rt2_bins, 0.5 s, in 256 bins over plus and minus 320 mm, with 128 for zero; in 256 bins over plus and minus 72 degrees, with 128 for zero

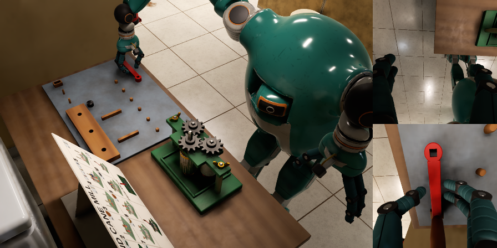R 322 -564 40, 0 0 -100, 100 0 0, 30, tips 0 -24 146, 12 23 147, -12 23 147. L 323 332 306, 0 0 -100, 0 -100 0, 126, tips 0 75 145, 12 -74 147, -12 -74 147. Base. Camera 803 507 928, -40 -56 -73, -83 56 2

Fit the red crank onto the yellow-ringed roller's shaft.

0 128 128 126 128 128 128 214 128 130 128 128 126 128 128 126 128 128 128 128 128 128 128 0 128 128 128 128 128 128 128 128 128 128 128 128
